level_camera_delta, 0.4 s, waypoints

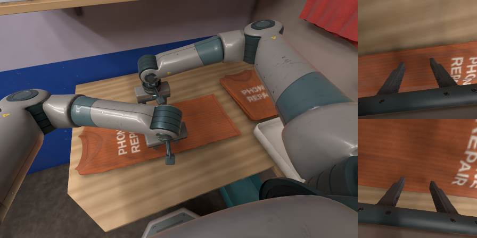R -108 555 476, -6 98 17, -96 0 -29, 68. L -52 557 304, -9 96 28, -96 0 -30, 68. Base. Head -20 52. Camera 1404, 0 79 61, 100 0 0

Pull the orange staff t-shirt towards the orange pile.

R502532500501500500500 L499531499500500500501 B500500500
